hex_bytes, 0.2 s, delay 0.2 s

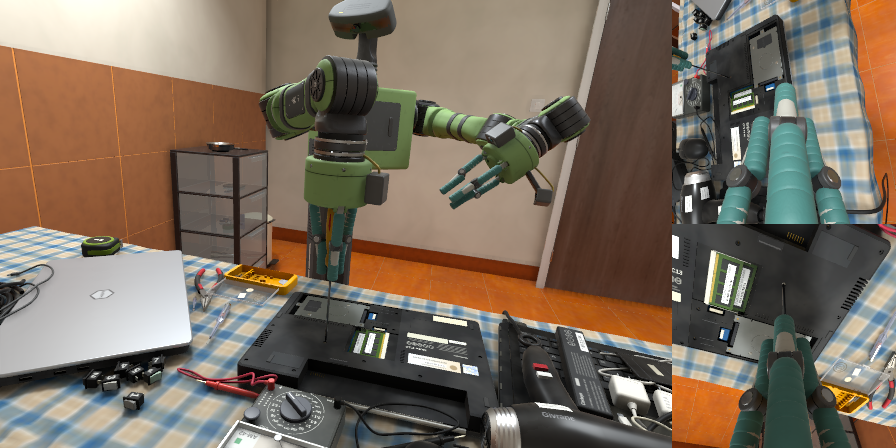R 5 194 472, -1 100 1, -77 0 -63, 13. L 219 122 663, -78 62 -8, 4 17 98, 24. Camera 340, 2 27 96, 100 -6 0

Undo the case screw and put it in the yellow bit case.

80E7FA7FD7FE803D31FFF800800800800800800C3B
